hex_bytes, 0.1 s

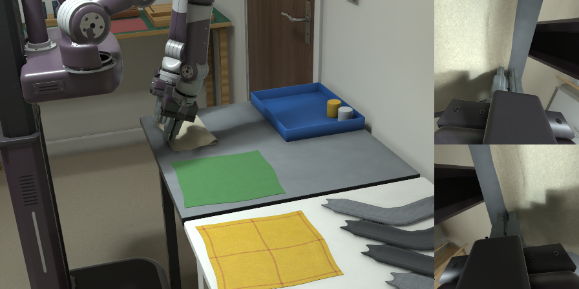R -175 744 1615, -39 92 6, 90 37 24, 10. L -215 745 1748, -31 92 -25, -90 -37 -24, 11. Base. Camera 766, -2 43 90, 100 5 0

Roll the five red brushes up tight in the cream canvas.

80380C7D27DC7EF801C928048047D78327EF802CA3800800800
